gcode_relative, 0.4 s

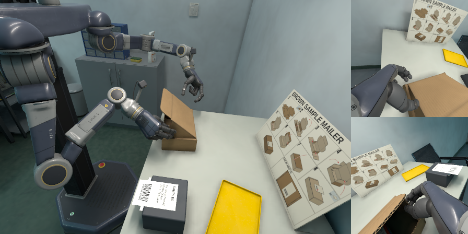R 470 -101 896, 70 39 -59, 48 -88 0, 0, tips 15 40 125, 23 56 126, 6 53 125, -10 43 56, -22 42 51. L 527 137 935, -25 -73 -64, -92 -2 39, 57, tips 15 -10 125, 24 -83 125, 7 -83 126, -10 -40 66, -21 -39 60. Base. Camera 527 -619 1319, -7 82 -56, 99 13 6

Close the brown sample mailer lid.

T1 G91 G1 X0.3 Y0.0 Z-0.1
T2 G91 G1 X21.2 Y-47.5 Z-16.3 A6.0 B7.7 C-12.4 S57.6
